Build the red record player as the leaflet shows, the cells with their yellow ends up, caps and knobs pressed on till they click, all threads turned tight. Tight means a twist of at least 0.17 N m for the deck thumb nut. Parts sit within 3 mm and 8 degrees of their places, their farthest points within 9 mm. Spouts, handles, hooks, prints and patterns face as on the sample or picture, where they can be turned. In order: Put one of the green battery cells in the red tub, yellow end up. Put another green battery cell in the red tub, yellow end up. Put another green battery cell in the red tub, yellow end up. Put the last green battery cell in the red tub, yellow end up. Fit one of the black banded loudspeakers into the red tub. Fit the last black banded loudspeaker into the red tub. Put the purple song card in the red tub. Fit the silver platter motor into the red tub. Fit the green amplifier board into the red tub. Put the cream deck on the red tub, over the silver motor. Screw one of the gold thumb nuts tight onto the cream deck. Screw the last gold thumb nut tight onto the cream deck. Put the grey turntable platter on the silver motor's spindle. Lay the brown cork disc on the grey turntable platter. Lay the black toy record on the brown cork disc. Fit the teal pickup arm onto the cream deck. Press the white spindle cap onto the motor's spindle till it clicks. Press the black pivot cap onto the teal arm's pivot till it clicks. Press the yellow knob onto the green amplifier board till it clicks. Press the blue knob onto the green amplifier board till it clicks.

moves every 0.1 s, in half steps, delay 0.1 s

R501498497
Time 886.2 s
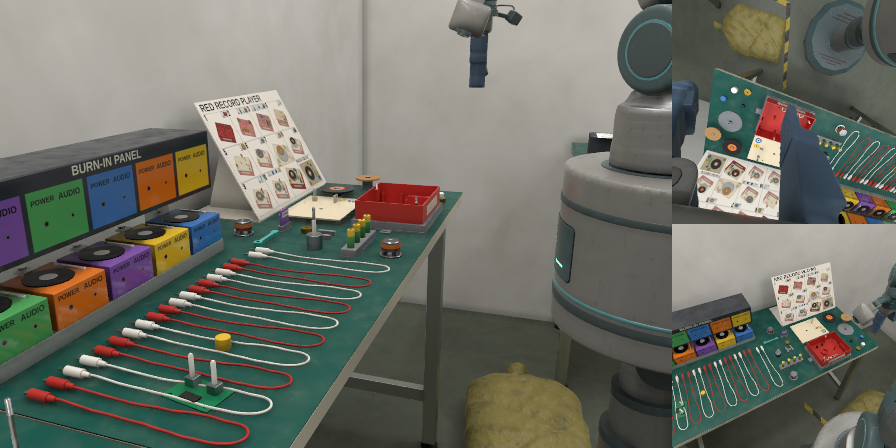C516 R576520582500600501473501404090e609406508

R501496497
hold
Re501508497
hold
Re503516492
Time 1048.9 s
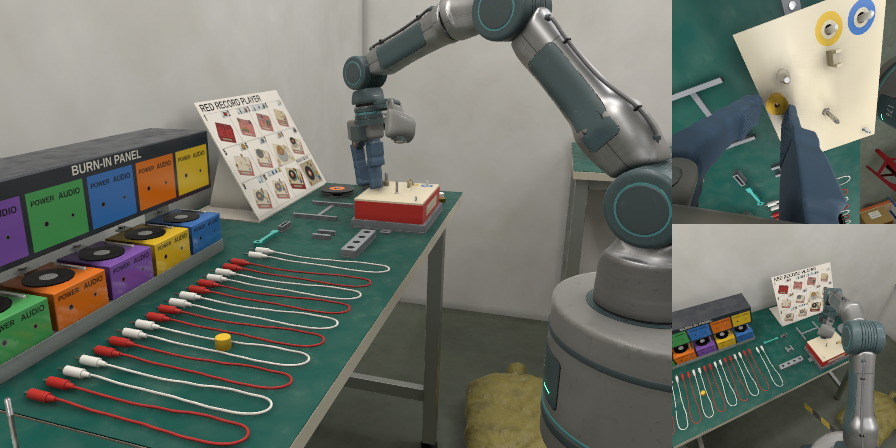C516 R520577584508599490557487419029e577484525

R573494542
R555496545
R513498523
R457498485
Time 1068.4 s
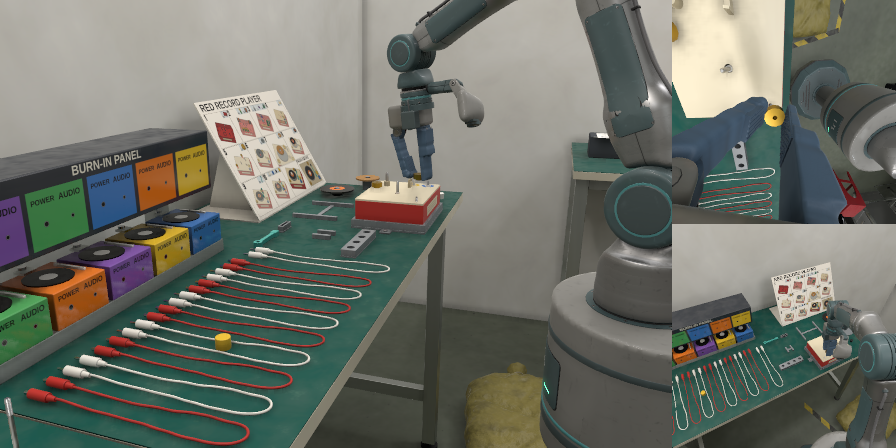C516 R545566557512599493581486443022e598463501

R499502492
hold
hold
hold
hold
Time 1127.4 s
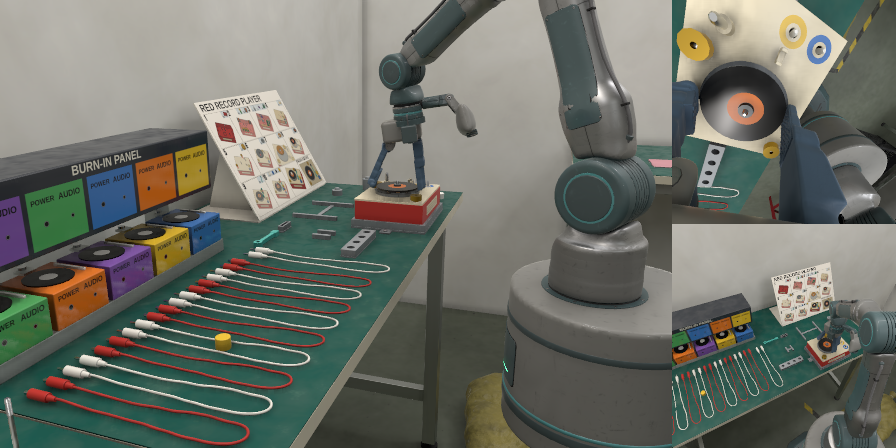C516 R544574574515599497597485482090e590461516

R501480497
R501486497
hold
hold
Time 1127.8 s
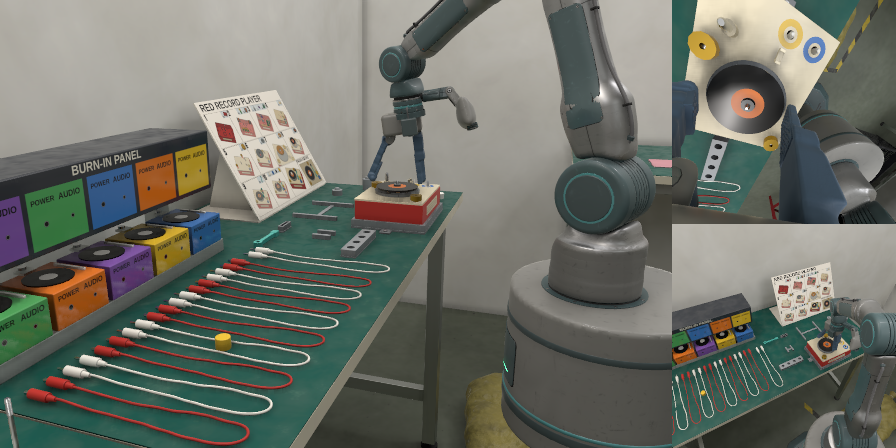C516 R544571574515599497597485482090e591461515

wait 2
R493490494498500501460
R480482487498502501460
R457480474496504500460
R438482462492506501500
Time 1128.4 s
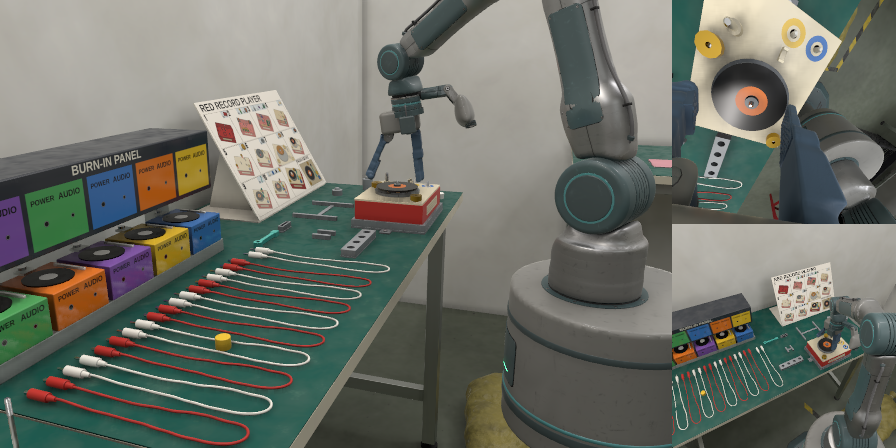C516 R542570573514599496597485482089e591461515

R419488453490506502460
R408492446488508503474
R402496444487508501500
R402498444486508501500
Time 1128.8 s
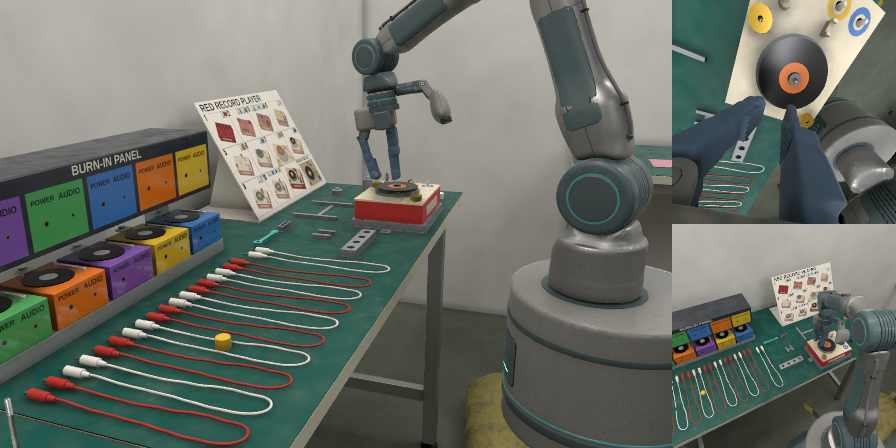C516 R529567566514599491596484479025e584463516

R402498444486508503500
R402498442486508503500
R402496442488510503500
R400496443488510503500
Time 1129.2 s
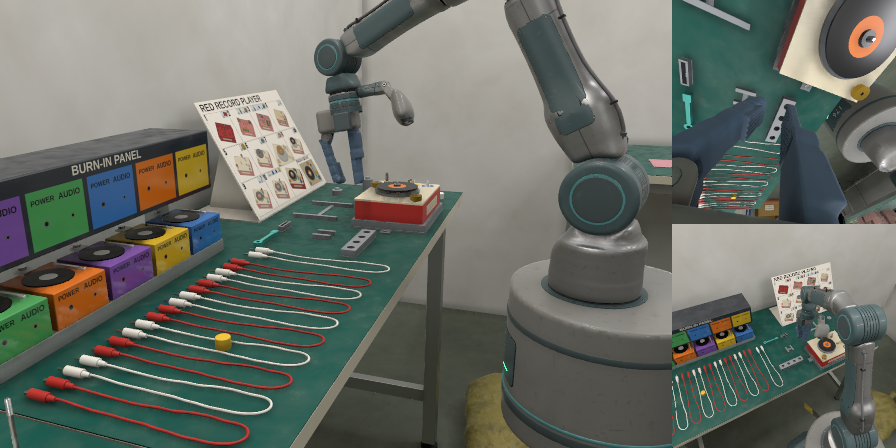C516 R506567553513597480595482474024e572468518

R401496445486508503500
R401498445486508503500
R401502447487510505500
R402506444489510504500
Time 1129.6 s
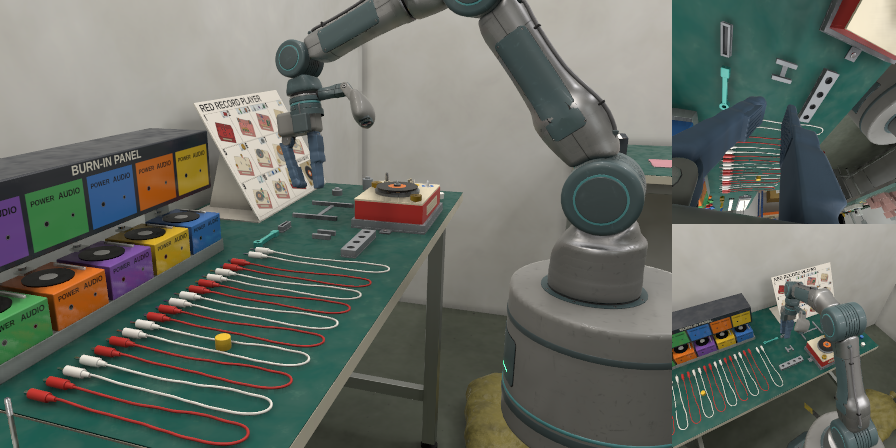C516 R486567542511595471593481470024e559475520

R406520447488508503500
R414536450488508503500
R434554464491506504500
R458560476493504503500
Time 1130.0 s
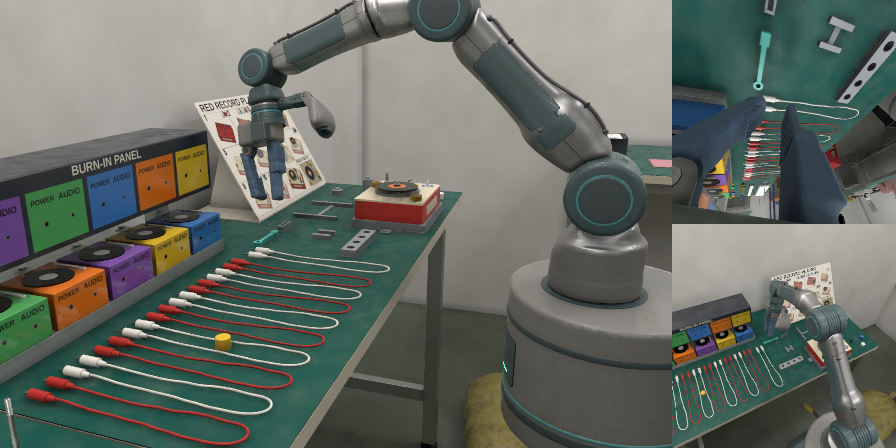C516 R467571532508593464592479466024e546485520

R481554490
R494542496499502503500
R500526500
R502516499
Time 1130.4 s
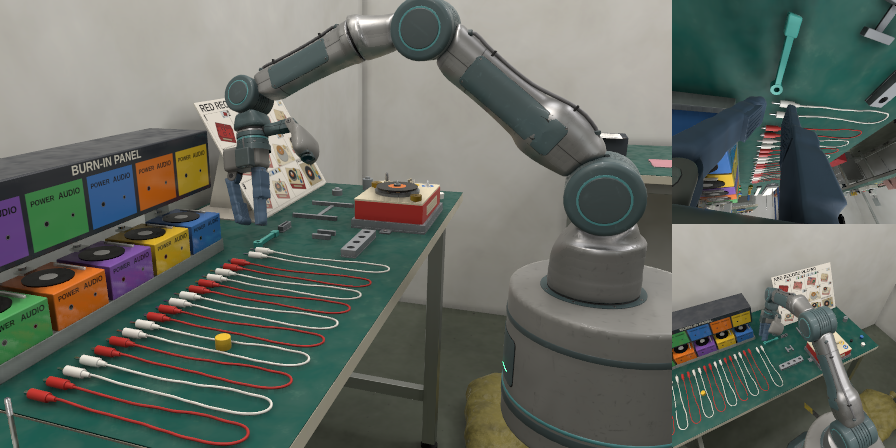C516 R461581529507592460591478466024e540491521

hold
R502502499
hold
hold
hold
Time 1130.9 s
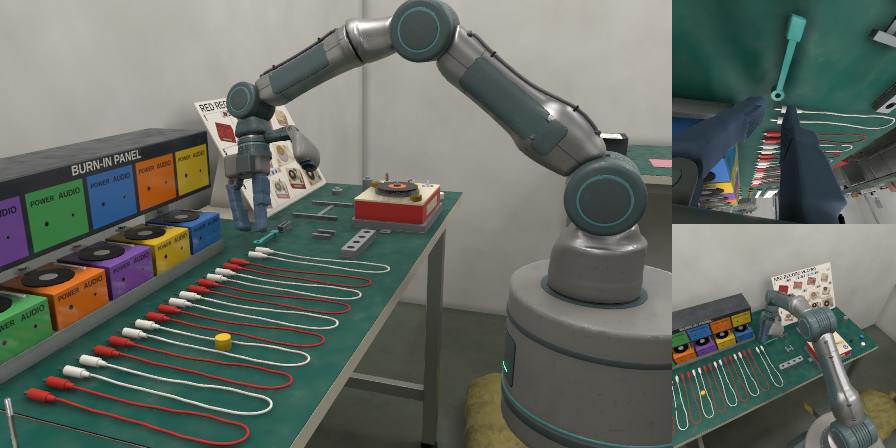C516 R460585529506592461591479465024e540492521

hold
R503498501
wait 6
R505504496
R508512493
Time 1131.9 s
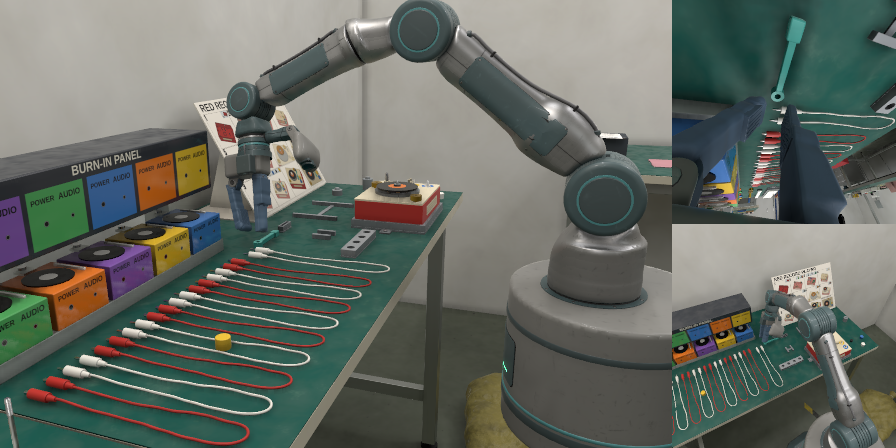C516 R460585529506592461591479465024e540492522

R506524493500498500500
R503530497
R500530500
R498518501
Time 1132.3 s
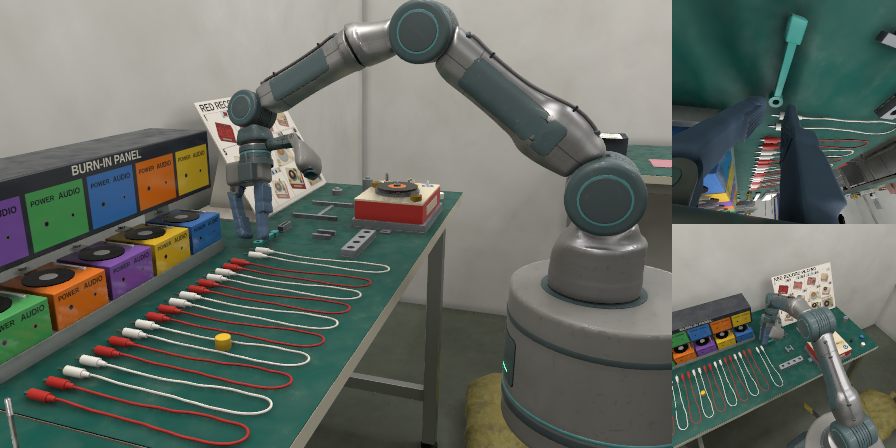C516 R461590528506592461592479466024e539493522

R498506501
hold
hold
R502498499500500500476
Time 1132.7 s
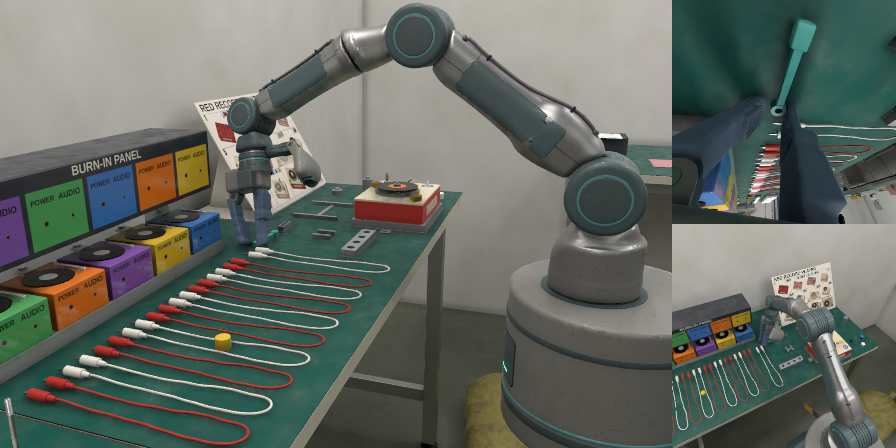C516 R461592528506592461592479466024e538494522

hold
hold
hold
hold
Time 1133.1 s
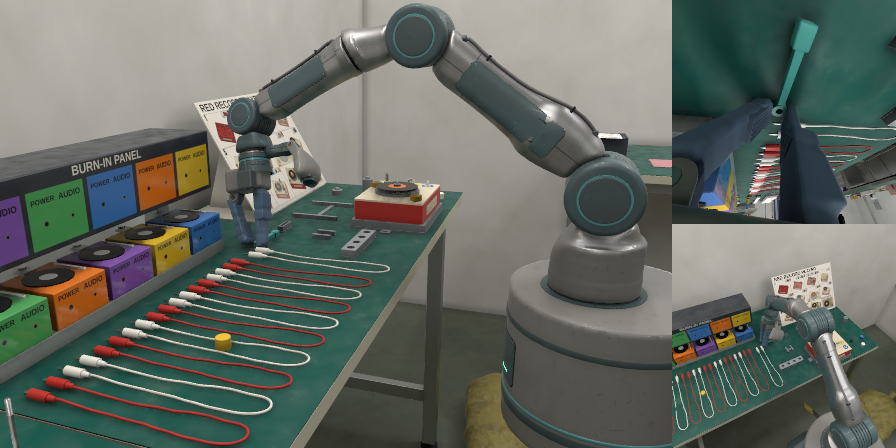C516 R461592528506592461592479466016e538494522

hold
hold
R501498497
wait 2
R502498499
R502496499
R502484499
R504468500500502500500
R512446508500508500500
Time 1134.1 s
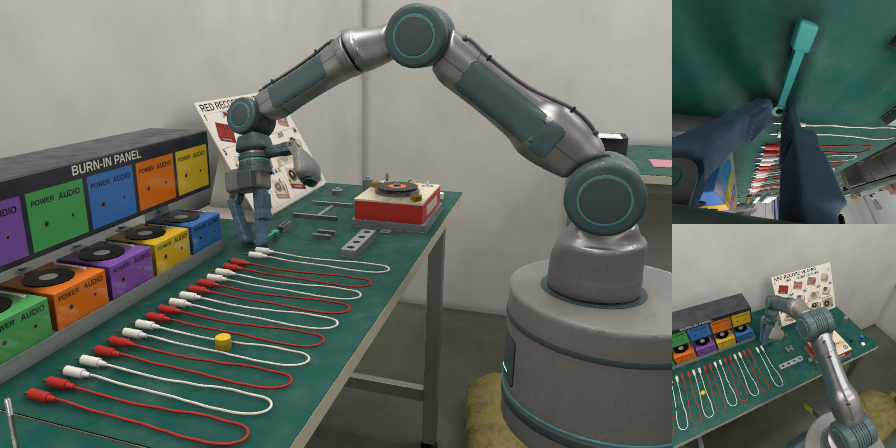C516 R461592528506592460592479466016e538494522

R521430520500514500500
R539426538500526500500
R556434553500538500500
R570452567500548500500
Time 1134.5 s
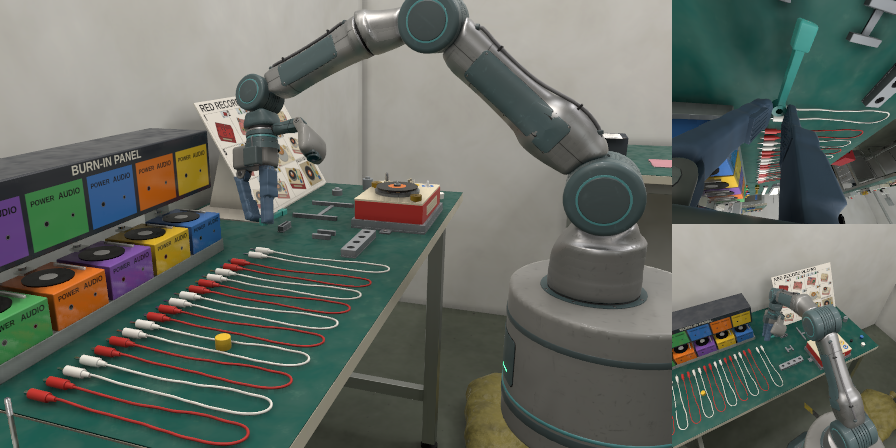C516 R465580532502592460588479457016e545487522

R575466574500552500500
R575476575500554500500
R575480575500554500500
R575482575502552499500
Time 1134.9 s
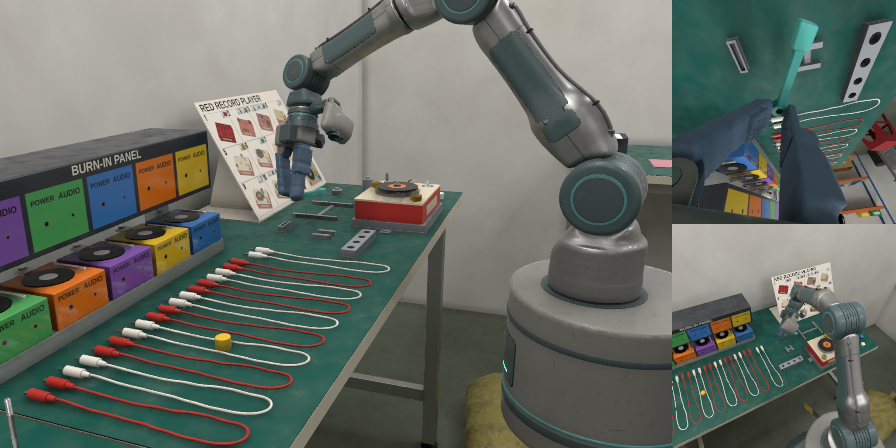C516 R479572547487591462567479429016e561476525

R576482577502554499500
R578480577502554499500
R578480577500554500500
R578482577502554499500
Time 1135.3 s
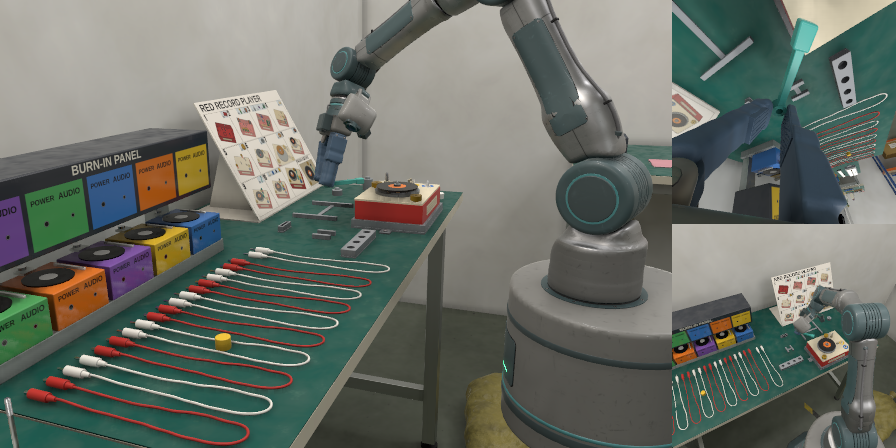C516 R494569563473591469535479409016e576469525

R576484577502554499500
R575482575502552499500
R572484573502548499500
R565486565502544499500
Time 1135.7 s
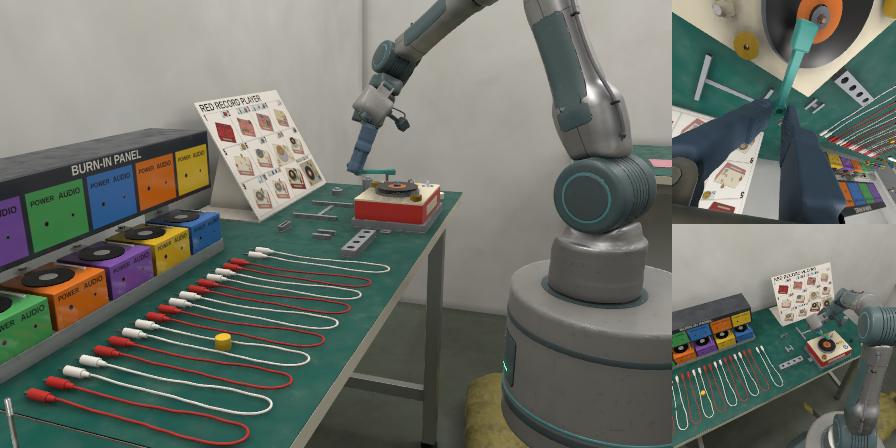C516 R510565579463591481499479402016e587465524

R556490555502540499500
R543492543502530499500
R533498530499522498500
R520502518499514498500
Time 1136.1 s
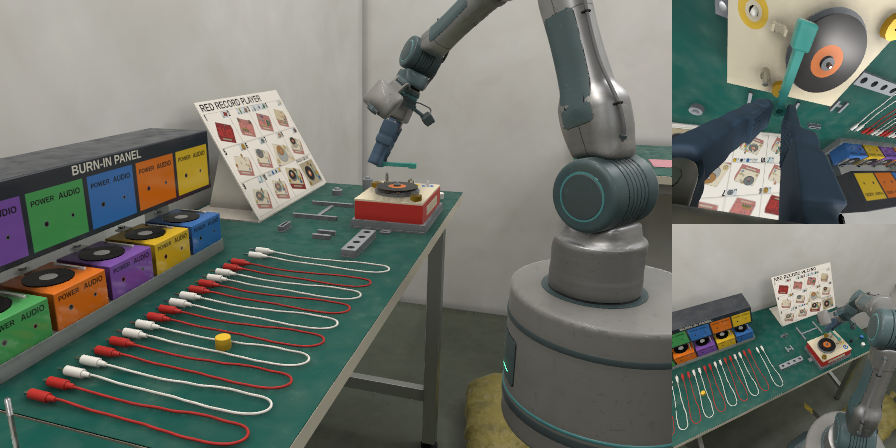C516 R522563591460591492472479406016e593463523

R513502510500508500500
hold
R504498499
R501498497502500499500
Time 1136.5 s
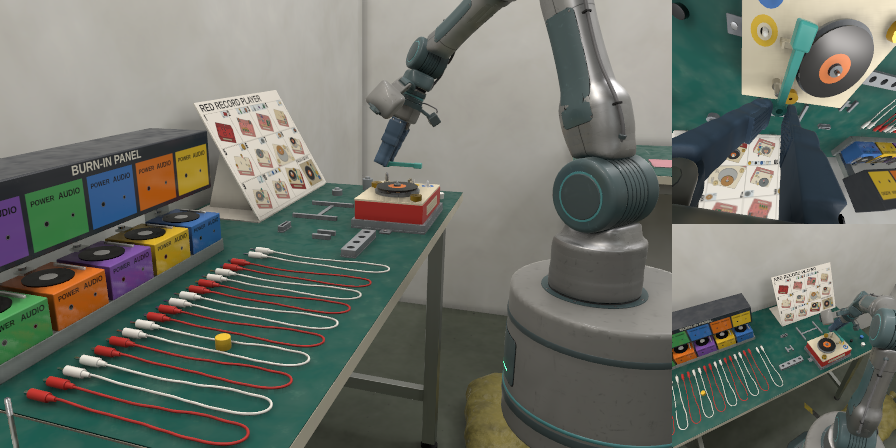C516 R525564594459591495465479409016e594463524

hold
hold
hold
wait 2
R501502497498500501500
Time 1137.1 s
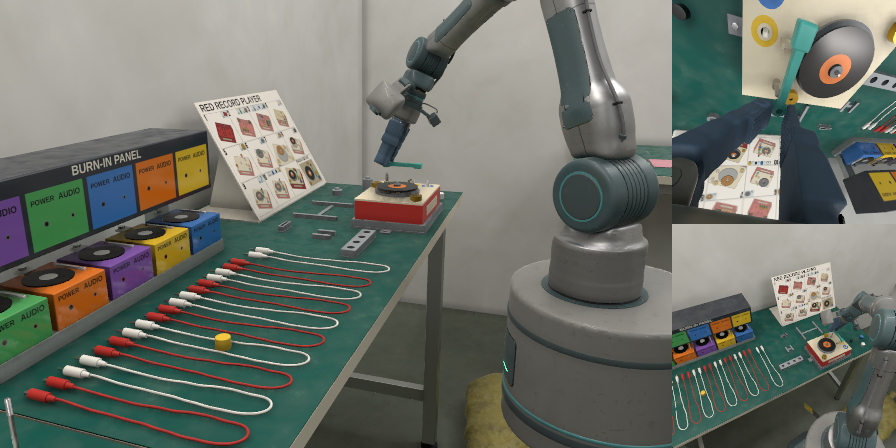C516 R525564594460591495465480408016e594463524

R501506497494500502500
R504510499
R504510499496498501500
R503508497
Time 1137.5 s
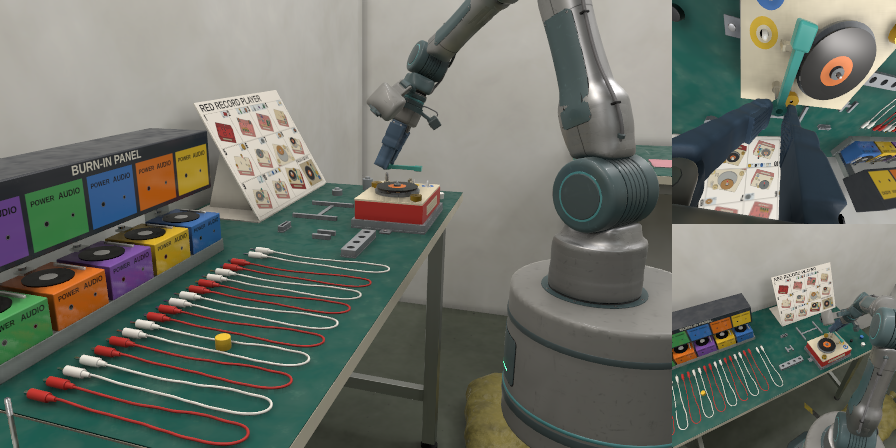C516 R525566594459591493465477409016e593463525

R501506497
R501506497
R501506497
hold
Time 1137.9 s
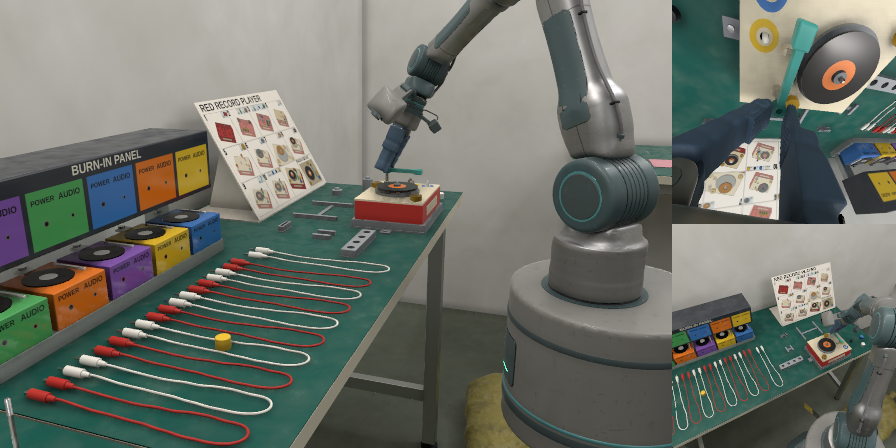C516 R525568594459591492466476409016e593464527

hold
hold
hold
R501506497
R501512497
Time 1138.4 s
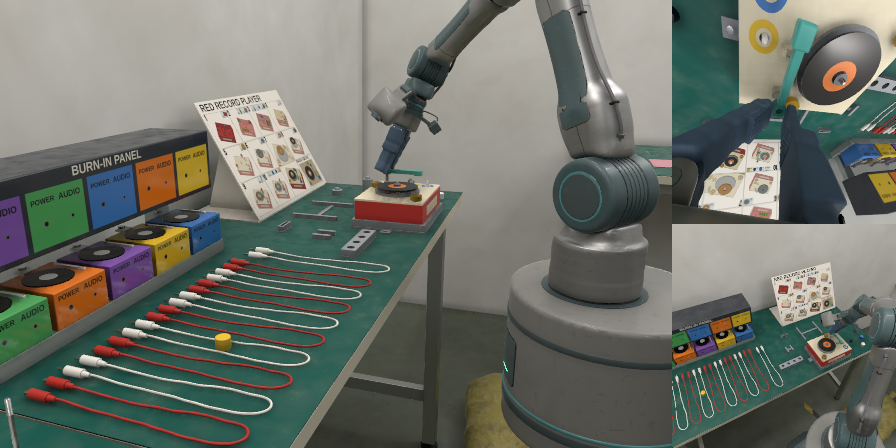C516 R525569594459591492466476409016e593464527

R501518497
R501514497
R501510497
hold
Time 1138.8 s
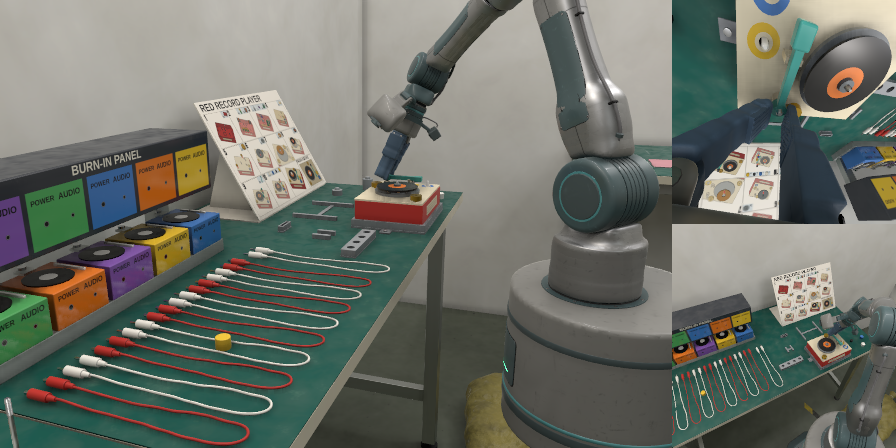C516 R525572594459591492466476409016e592465528

R502500499
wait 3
R501498497500500500517
hold
hold
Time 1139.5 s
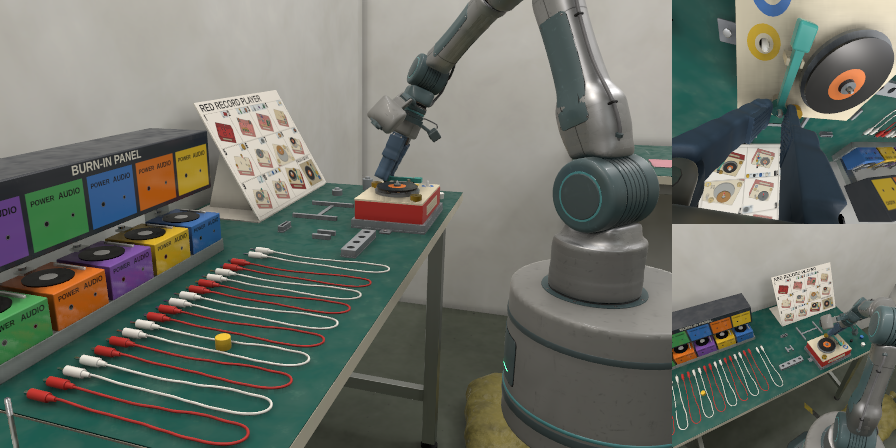C516 R525573594459591492466476409016e592465529

hold
R501498497
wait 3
R501490497
R501478497
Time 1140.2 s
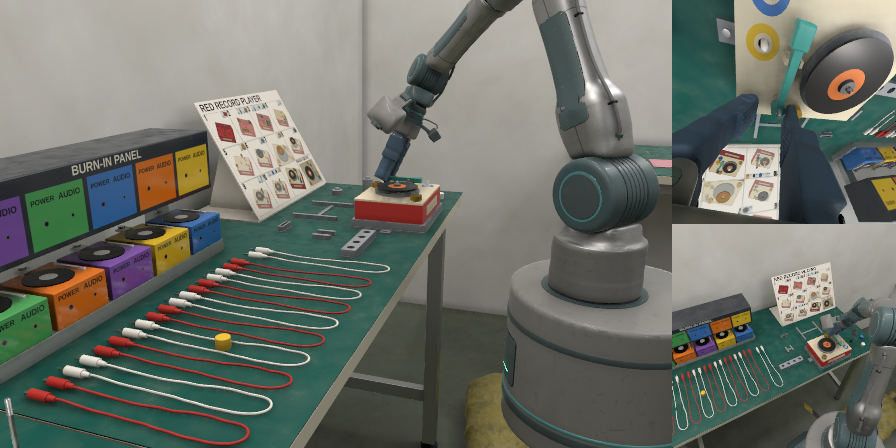C516 R525573594459591492466476409033e592465529

R501456497
R504436499
R523432515500500496500
R552446539499498487500
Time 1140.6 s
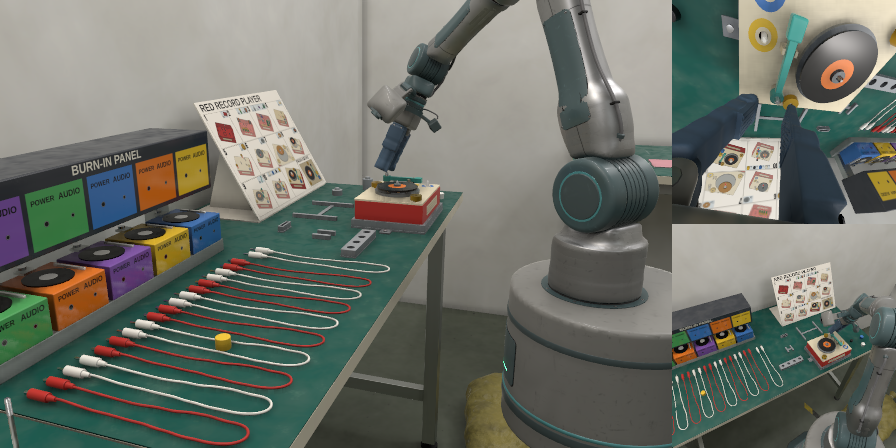C516 R525566594459591492466476409033e593463526

R575468558498496479500
R586486565497496475500
R589496566499496475500
R591502567499496475500
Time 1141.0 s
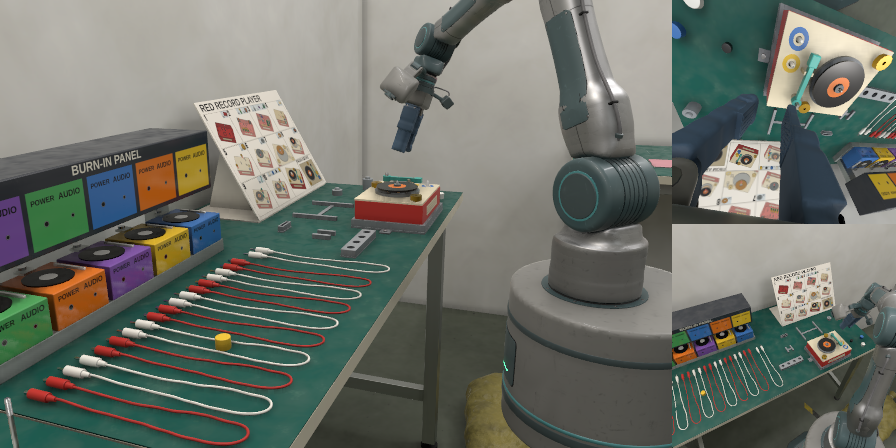C516 R538558604470595490465479409033e595465529

R589514566499494475500
R583530564499494477500
R571552554500496478500
R557574540500498483500
